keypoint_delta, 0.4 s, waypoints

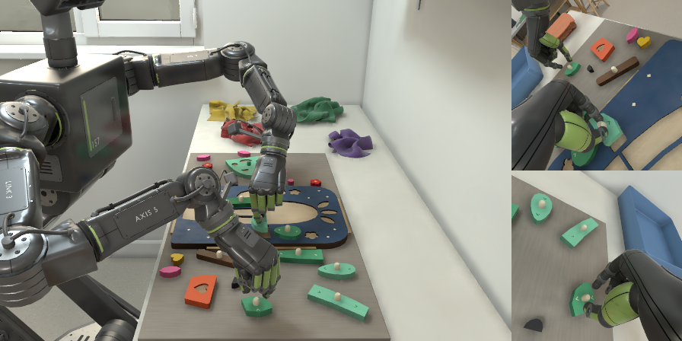R 5 573 708, 0 100 0, 93 0 -36, 12, tips 15 28 125, 15 66 125, 6 43 74, -10 40 66, -22 39 59. L 13 559 950, -1 100 0, 25 0 97, 0, tips 15 -36 124, 16 -58 126, 7 -45 63, -10 -43 56, -22 -42 51. Base. Camera 1433, 0 43 90, 100 -1 0

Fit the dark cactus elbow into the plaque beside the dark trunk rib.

R500500501504499498495499501t500500500i500500500m500500500r500500500l500500499 L500501501500500496502500504t501489496i502511496m500500500r500500500l500500500 B500500500
